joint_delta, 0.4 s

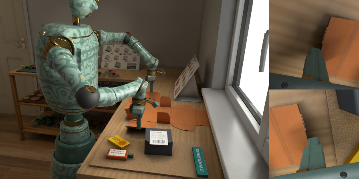R joints 61 41 -74 104 96 -107 94, 438 -190 56, 0 -1 -100, 0 -100 1, 0. L joints 95 62 -119 98 103 -70 58, 442 376 55, 0 0 -100, 1 -100 0, 0. Torso joints 350. Base. Camera 591 -1223 610, -16 93 -32, 99 17 1

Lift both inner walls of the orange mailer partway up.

R436510528464434559423500 L448487497436489568433500 B500500500
